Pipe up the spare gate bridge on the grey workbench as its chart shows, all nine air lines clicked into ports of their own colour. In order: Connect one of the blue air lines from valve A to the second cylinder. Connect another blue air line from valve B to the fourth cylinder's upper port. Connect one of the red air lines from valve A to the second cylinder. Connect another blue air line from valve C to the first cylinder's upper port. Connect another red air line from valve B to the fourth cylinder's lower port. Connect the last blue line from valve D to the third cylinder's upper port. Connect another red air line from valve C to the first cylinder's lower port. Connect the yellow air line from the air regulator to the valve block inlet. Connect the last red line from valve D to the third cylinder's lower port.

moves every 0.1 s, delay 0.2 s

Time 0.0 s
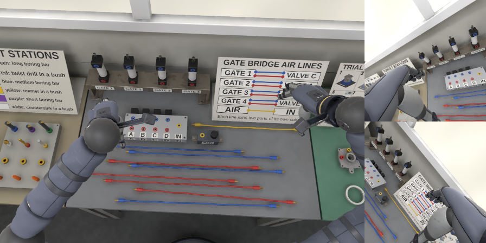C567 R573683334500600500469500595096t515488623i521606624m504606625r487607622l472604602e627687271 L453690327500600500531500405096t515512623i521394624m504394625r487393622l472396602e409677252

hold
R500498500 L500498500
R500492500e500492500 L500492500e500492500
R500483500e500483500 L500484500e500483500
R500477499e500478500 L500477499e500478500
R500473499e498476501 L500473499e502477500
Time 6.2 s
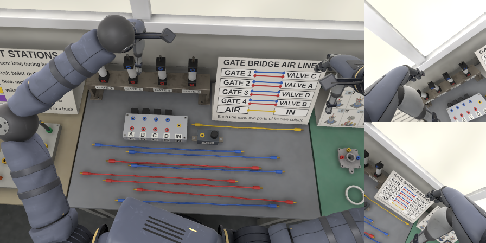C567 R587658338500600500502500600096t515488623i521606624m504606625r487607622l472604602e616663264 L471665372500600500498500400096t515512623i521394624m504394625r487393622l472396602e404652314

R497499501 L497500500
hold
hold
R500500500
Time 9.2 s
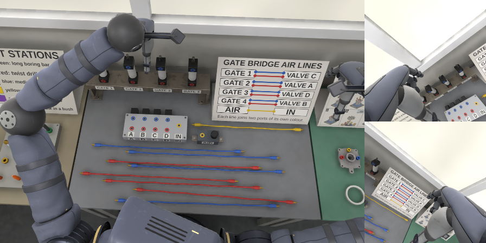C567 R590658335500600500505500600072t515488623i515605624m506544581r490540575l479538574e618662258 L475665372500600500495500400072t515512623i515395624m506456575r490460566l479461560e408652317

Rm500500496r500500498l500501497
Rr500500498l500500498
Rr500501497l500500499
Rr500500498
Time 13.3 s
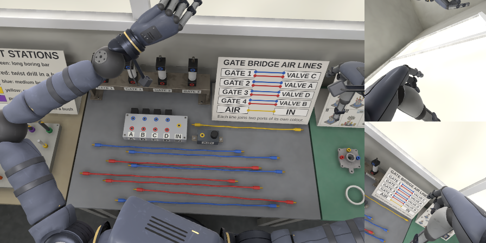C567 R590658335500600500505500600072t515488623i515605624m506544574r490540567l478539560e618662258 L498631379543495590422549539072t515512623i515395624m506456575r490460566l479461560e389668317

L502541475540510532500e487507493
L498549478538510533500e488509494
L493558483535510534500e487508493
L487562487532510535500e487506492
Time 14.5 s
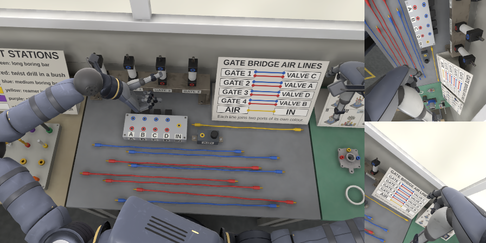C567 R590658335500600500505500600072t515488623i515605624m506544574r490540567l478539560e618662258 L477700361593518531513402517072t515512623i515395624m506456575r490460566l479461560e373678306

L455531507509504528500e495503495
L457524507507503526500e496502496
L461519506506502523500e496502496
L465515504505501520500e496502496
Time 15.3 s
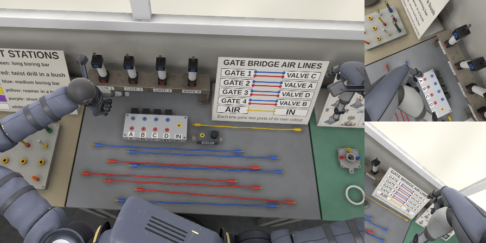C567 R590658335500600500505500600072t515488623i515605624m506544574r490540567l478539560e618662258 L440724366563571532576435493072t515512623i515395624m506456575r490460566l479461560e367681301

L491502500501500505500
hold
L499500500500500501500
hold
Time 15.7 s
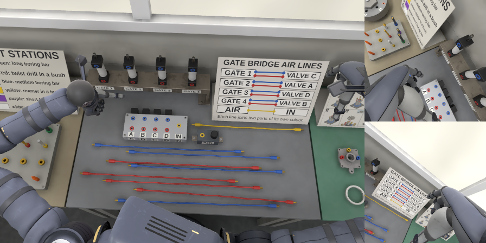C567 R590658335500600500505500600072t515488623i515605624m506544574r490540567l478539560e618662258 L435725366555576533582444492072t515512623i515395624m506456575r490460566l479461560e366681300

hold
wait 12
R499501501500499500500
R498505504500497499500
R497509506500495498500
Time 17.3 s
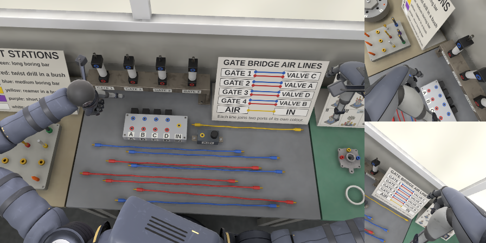C567 R590658335500600500505500600072t515488623i515605624m506544574r490540567l478539560e618662258 L434725366555577533583444492072t515512623i515395624m506456575r490460566l479461560e366681300

R495512509500494497500
R493516512500492496500e501507508
R492520514500489495500e502510509
R491524515500487495500e502511509
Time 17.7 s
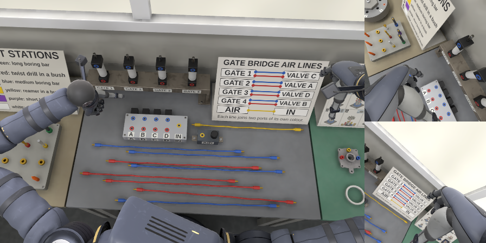C567 R588662338504600500497500600072t515488623i515605624m506544574r490540567l478539560e618663259 L434725366555577533583444492072t515512623i515395624m506456575r490460566l479461560e366681300

R489528516501485495500e502512508
R488531516501484494500e502514508
R487534516501483494500e502516510
R485536516502481494500e503518508
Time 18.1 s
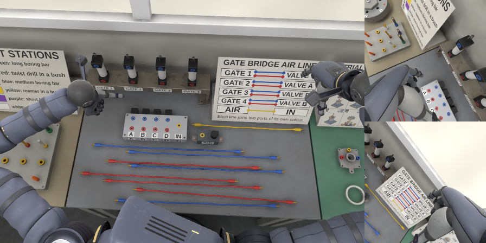C567 R584674345512599502476501597072t515488623i515605624m506544574r490540567l478539560e619668263 L434726366555577533583444492072t515512623i515395624m506456575r490460566l479461560e366681300

R483539515503480494500e503519507
R483541512503479494500e503520505
R482542510504479494500e503521504
R481542508505479495500e503521502
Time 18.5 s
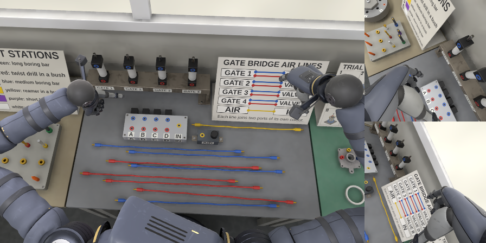C567 R578690352520598509450502586072t515488623i515605624m506544574r490540567l478539560e620675267 L434725367555577533583444492072t515512623i515395624m506456575r490460566l479461560e366681300

R480542505505478496500e503521500
R479541502505478496500e502522501
R479540500506479496500e503522498
R479539498507480497500e503520496
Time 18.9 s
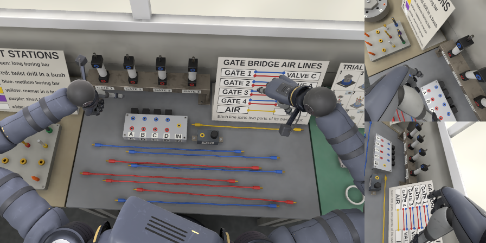C567 R569708355522595523424502565072t515488623i515605624m506544574r490540567l478539560e621684268 L434726367555577533583444492072t515512623i515395624m506456575r490460566l479461560e366681300

R479536495508481498500e502518494 Le500500500
R480533492508482498500e502518493 Le500500500
R480530491508483498500e502517492
R481527490508484498500e501515493
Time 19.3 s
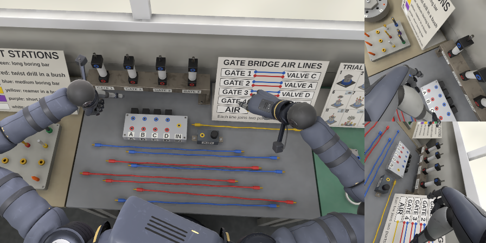C567 R560725355517590539408500540072t515488623i515605624m506544574r490540567l478539560e621693267 L434726367555577533583444492072t515512623i515395624m506456575r490460566l479461560e366681300

R482524489508485499500e501513492
R483521489508486500500e502511490
R484518489508488500500e501509492
R486515489507490499500e501508493
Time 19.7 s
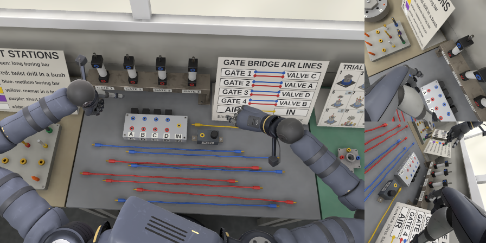C567 R551736351508584553401499517072t515488623i515605624m506544574r490540567l478539560e622700264 L434725367555577533583444492072t515512623i515395624m506456575r490460566l479461560e366681300

R488513490506491500500e500508494
R489510491506492500500e501506493
R491508491505494500500e501505493
R493506493504495500500
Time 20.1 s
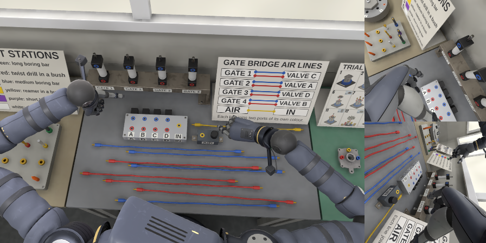C567 R545742347500578563400498502072t515488623i515605624m506544574r490540567l478539560e623704261 L434725367555577533583444492072t515512623i515395624m506456575r490460566l479461560e366681300

R495504495503496500500
R497503497
R498502498
hold
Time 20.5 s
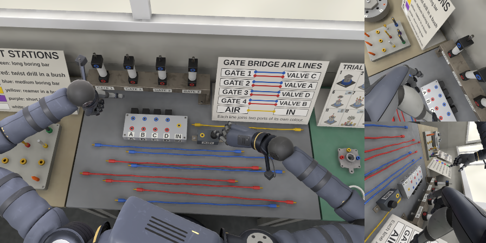C567 R542744344496574567400499495072t515488623i515605624m506544574r490540567l478539560e623705259 L434725366555577533583444492072t515512623i515395624m506456575r490460566l479461560e366681300

hold
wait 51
R501500500498496497500t500506502i500488502 L498500496499494502500t500494502i500512502
R501500499495492495500t500512501i500483498 L496499493497489503500t500488501i500518498
R502500499493490493500i500485496 L495499491496486504500i500515496
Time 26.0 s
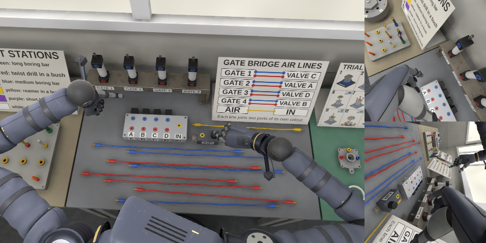C567 R542745344496574567400499495072t515488623i515605624m506544574r490540567l478539560e623705258 L434725367555577533583444492072t515512623i515395624m506456575r490460566l479461560e366681300

R502499499492488492500t500510499i500488487 L495500490496484505500t500490499i500512487
R501499498492488492500t500509495i501488485 L494500490496483506500t500491495i501511485
R501500498492488492500t500511488i501489488 L494500490495484506500t500489488i501511488
R502500498492488492500t500512484i501490495 L494500490495484506500t501488484i502510495
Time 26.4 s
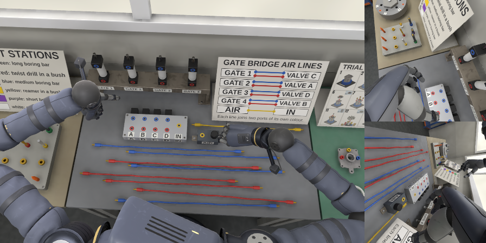C567 R542745343494581559402507480049t515501624i515585619m506544574r490540567l478539560e621707264 L432725363543581539585449511049t515499624i515415619m506456575r490460566l479461560e369679303

R502500498492488492500t500511487i501490499 L494500490495483506500t500490487i501509499e509491507
R501500498492488491500t501511493i501495500 L494500490495483505500t501489493i501505500e510485505
R501500498492489491500t502510498i501495500 L494500490496484505500t501490497i501505500e511482504
R502500498492489492500t501508500i500499500 L494500490496484506500t501492500i500501500e510483504
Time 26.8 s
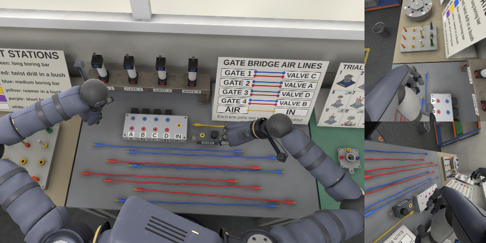C567 R543745342494588548409515461026t516516609i517571608m506544574r490540567l478539560e618708273 L428726359525587542583459536027t516484609i517429608m506456575r490460566l479461560e373677306

R502500498492488492500t500502499i501495498m500500499r500501498l501500499 L494500490495483506500t500498499i501505498m500500499r500500499l500500498e511483504
R502500499492488491500t500497499i500498500m501500500r500500499l501500500 L494500490495483505500t500503500i500502500m501500500r500499500l500500499e511484503
R501500499491489491500t500501499m500500501 L494500490495484505500t500499500m501500500r500499500e510486502
R501500498492489492500t501503500m500500501r500500501 L494500490495484505500t500497500m500500501r500500501e508491503
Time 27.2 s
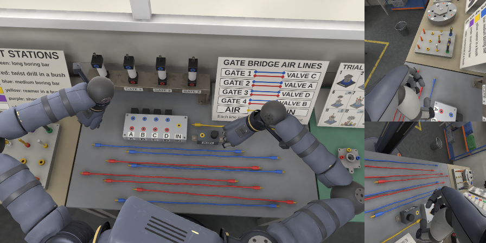C567 R544745340498593536420520443014t517526607i518566607m506544574r490540566l479539560e613709282 L425726354507591540574468559015t517475607i518433607m506457574r490460566l478461560e377669308

R501500498492488492500 L494501491496483505500t501496500
R501500498492488491500t500503499i500496498m500500499 L494506491496484506500t500496498i500505498m499500499r500500499
R501500498492488491500t500509497i501490496m500500497r500500497l500500498 L494513493496484506500t501491496i502510495m500500497r500500497l501499498
R502502498492489492500t500502500i500498500m500500499r500500499l500500499e487494517 L495524496496486504500t500498500i500502500m500500499r500500499l501500500
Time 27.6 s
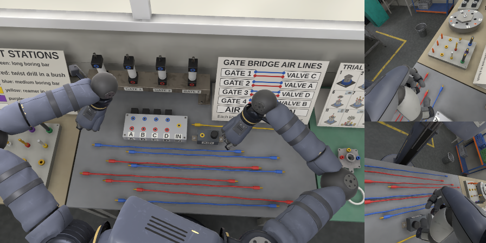C567 R545746339505597525434522428013t518527606i518565608m506544575r490540566l479539560e608708291 L422726350491594534559478578013t517473606i518435608m506457575r490460566l478461559e381665309

R502506499492489492500t500499501i499504502m500500501r500500501e488490516 L497534499496488503500t500501502i499496502m500500501r500500501
R501513500492489492500l500500501e487491516 L498539501497490503500
R501519502493489492500r500500501e487491515 L498540502498491503500t500502501r500500501l500500501
R501526503494490493500e486492515 L499540502498491503500
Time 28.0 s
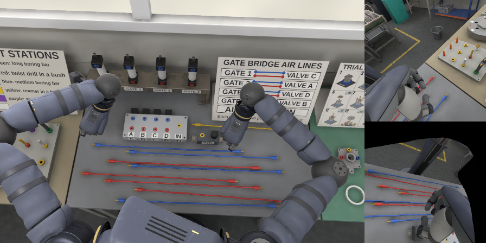C567 R546747338513598515451519415007t517531605i518562607m506543573r490540565l479539559e602706299 L419736347478594524542487590007t517469605i518439607m506457573r490460565l479461559e383670313

R501531504494491493500e484495515 L499540502498491503500
R501534505494491494500e482497516 L499539502498492503500
R500535505494491494500e479500517 L498539502498492502500
R500535505494490493500e476504517 L498540502498492502500
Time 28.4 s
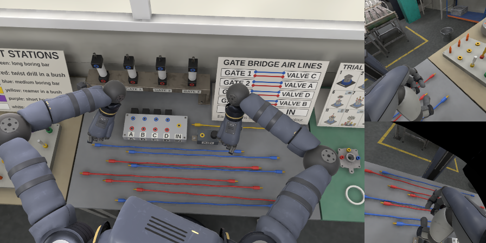C567 R547758339523597507467515407010t517529606i517565608m506543574r490540566l479539560e595703306 L419754348470594517530492595010t517471606i518435608m506457574r490460566l479461560e388679319

R501534505494490493500e475509515 L498539502498491503500
R501535505494491494500e475515513 L498540501498491503500
R501535505494491494500e473513513 L499539501498492502500
R501531504495491494500e473509512 L499535501498493502500
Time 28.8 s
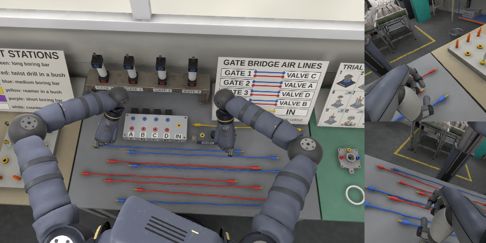C567 R548773341532595502482508402010t517529606i517565608m506543574r490540566l479539560e585705313 L417771349464593509517497598010t517471606i518435608m506457574r490460566l479461560e393689323

R500525504496493495500e476509509 L499529502499494502500
R500515502498496497500 L499517501500496501500
hold
hold
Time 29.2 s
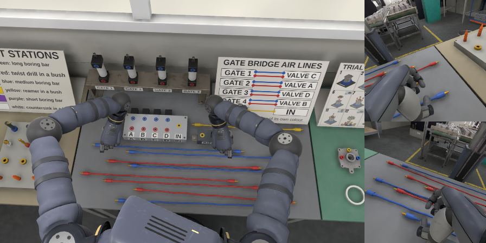C567 R548787343540592498495501400010t517529606i517565608m506543574r490540566l479539560e574710318 L417787349460592502506500600010t517471606i518435608m506457574r490460566l479461560e399700325

R500499499
hold
hold
R506504500 L498502500
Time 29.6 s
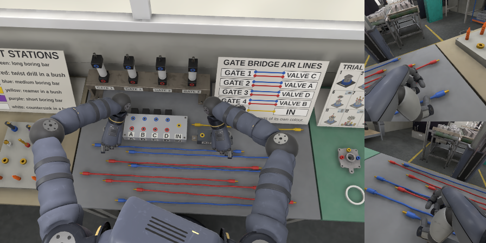C567 R548788343541591499496500400010t517529606i517565608m506543574r490540566l479539560e573711318 L417788349460591502504500600010t517471606i518435608m506457574r490460566l479461560e399701325

R512509499 L496503500
R516513498499500501500 L494504500
R517514498 L494504501
R510515498 L494505501
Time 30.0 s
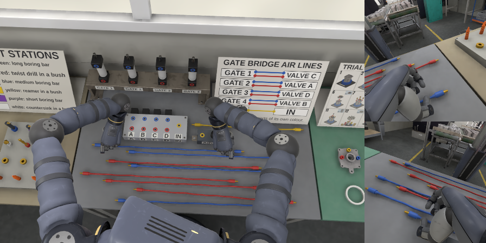C567 R551790343541591499496500400010t517529606i517565608m506543574r490540566l479539560e574711317 L416789349460591502504500600010t517471606i518435608m506457574r490460566l479461560e399701325

R503515501 L494505500
R500509508500498500500 L493505500
R500503513500496500500 L492506501
R500500509 L493506501500501500500
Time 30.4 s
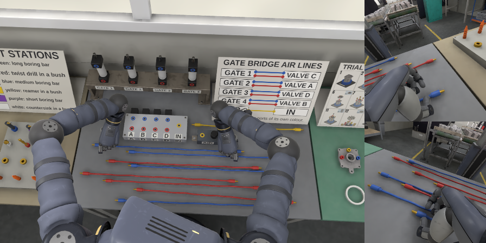C567 R555796343540592498496499400010t517529606i517565608m506543574r490540566l479539560e574715316 L413791349460591502504500600010t517471606i518435608m506457574r490460566l479461560e398703325

L494506500
R500500496 L497509500
R500501493 L499513500
R500504495 L500513500
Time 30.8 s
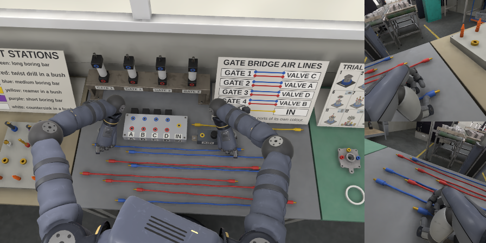C567 R555797346540592499499499400010t517529606i517565608m506543574r490540566l479539560e571716317 L410793350460591502505500600010t517471606i518435608m506457574r490460566l479461560e397704324

R500506498 L500511500
R500506500 L500507500
R499504500 L500504500
hold
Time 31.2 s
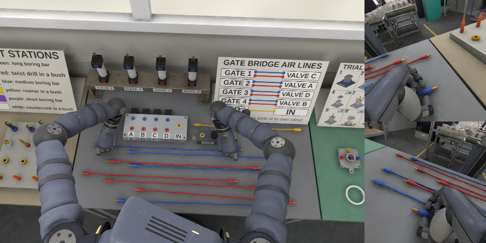C567 R555799344540592499499500400010t517529606i517565608m506543574r490540566l479539560e572717317 L410799350460591502505500600010t517471606i518435608m506457574r490460566l479461560e399708324

hold
R500502500
L500500500
hold
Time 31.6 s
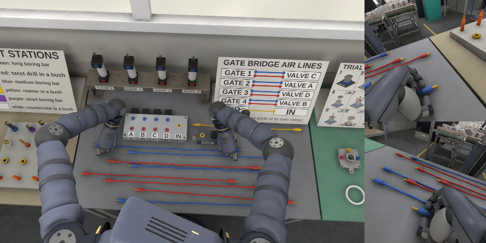C567 R555799344540592499499499400010t517529606i518565608m506543574r490540566l479539560e572717317 L410800350460591502505500600010t517471606i518435608m506457574r490460566l479461560e400708324

R500501500501500500500 L500501500
L500502500
hold
hold
Rt500505500i500495500 Lt500495500i501505500
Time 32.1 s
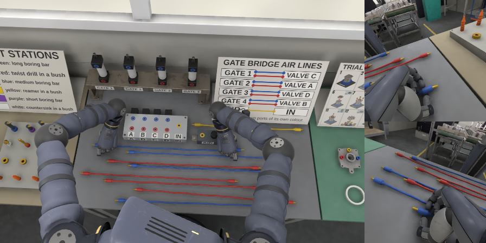C567 R555799344540592500499500400010t517529606i518565608m506543574r490540566l479539560e572717317 L410800350460591502505500600010t518471606i518435608m506457574r490460566l479461560e400709324

hold
Ri501495500
Ri501495500 Li500505500
Rt500501500i501495500 Lt500503500i499500500
Rt500501500i500495500 Lt500495497i501507496m500500499r500500498l500500499
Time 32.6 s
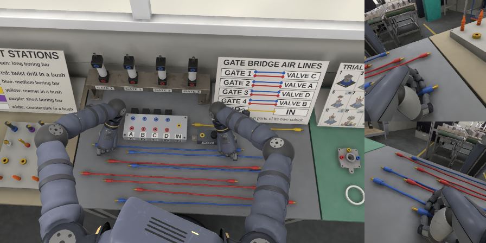C567 R555799344540592499499500400004t517533606i518562608m506543574r490540566l479539560e572717317 L410800350460591502505500600004t518467606i518440608m506457574r490460566l479461560e400709324

Rt500502499i500496498 Lt501487493i503513492m500500497r500500497l501500497
Rt501510494i502489493m500500497r500500497l500500498 Lt502481490i504517490
Rt503518490i504482489 Lt501487493i501512493m500500497r500500497l501499497
Rt503519488i504481488m500500497r500500497l501500497 Lt501489495i500511495m500500497r500500497l501500497
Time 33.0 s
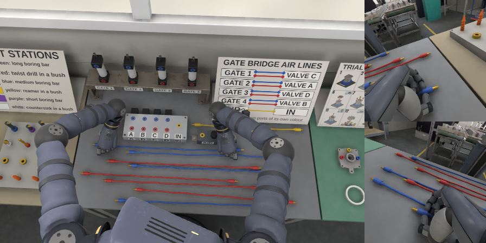C567 R555799344540592499499500400002t517534606i518559608m506543574r490540566l479539560e572717316 L410800349460591502505500600001t518466605i520442606m506457573r490460565l479461558e400709324

R500499500t502519489m500500497r500500497 L501497500t501493497i499508497m500500497l500500498
R500494501m500500497r500500497l501501497e501493502 L501493501t502490495i496509495m500500497r500500497l500500498
R499487501t502520488i504481487m500500497r500500497 L501487501t502491495i500509495m500500497l500500498
R497481500t502516491i503484490m500500497r500500497l500500498 L502481499t502492496i501507496m500500497r500499497l500499498
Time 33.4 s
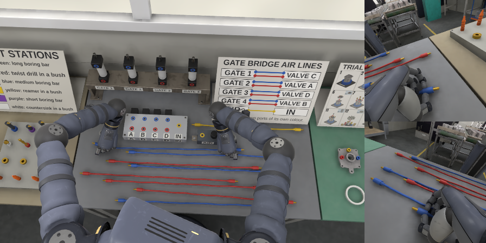C567 R555799344540592500499500400001t518535606i519558608m506544570r490540563l479539557e572717317 L410800349460591502505500600001t517465606i520443607m506457569r490460561l479461555e400708324

R497483499t501512494i502488493m500500497r500500497l500500498 L502483499m500500497r500499497l500499498
Rt501509495i502490494m500500497l500500498 Lt501492496
R500498500m500500497r499501498l500501498 L501499500m500499498r499499498l500499499
hold
